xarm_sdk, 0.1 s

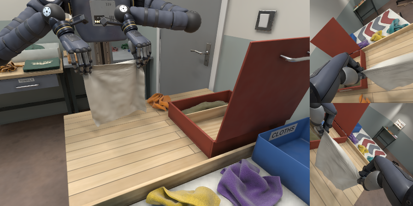R 443 -142 1085, 5 10 -99, 91 41 9, 0, tips 12 40 124, 21 47 124, 4 49 126, -12 47 121, -28 49 109. L 435 61 1083, 9 2 -100, -95 -28 -9, 0, tips 14 -44 125, 21 -53 126, 4 -50 125, -12 -47 122, -27 -49 110. Base. Camera 1165 -195 1304, -81 37 -46, 41 91 1
right.set_servo_cartesian([443.0, -141.7, 1084.9, 175.0, -3.9, 114.4])
right.set_gripper_position(0)
right.move_thumb(12.3, 40.2, 123.6)
right.move_index(21.1, 46.8, 124.5)
right.move_middle(4.4, 48.6, 126.0)
right.move_ring(-12.2, 47.4, 121.1)
right.move_little(-28.0, 48.9, 109.3)
left.set_servo_cartesian([434.9, 61.4, 1083.0, -174.8, -0.1, -73.5])
left.set_gripper_position(0)
left.move_thumb(14.3, -44.0, 124.7)
left.move_index(21.4, -52.7, 126.4)
left.move_middle(4.2, -50.0, 124.6)
left.move_ring(-12.5, -47.4, 122.0)
left.move_little(-27.5, -49.4, 109.6)
base.move(0.0, 0.0, 0.0)

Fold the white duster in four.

right.set_servo_cartesian([442.5, -141.9, 1083.4, 175.0, -3.9, 114.4])
right.move_thumb(19.9, 73.9, 105.4)
right.move_index(18.5, 27.5, 114.4)
right.move_middle(5.5, 37.0, 119.0)
right.move_ring(-12.1, 47.3, 121.1)
left.set_servo_cartesian([434.9, 61.9, 1081.4, -174.8, -0.2, -73.5])
left.move_thumb(19.6, -80.6, 104.8)
left.move_index(18.9, -29.2, 115.8)
left.move_middle(4.9, -40.2, 119.5)
left.move_ring(-12.4, -48.0, 121.9)
left.move_little(-27.6, -49.4, 109.6)
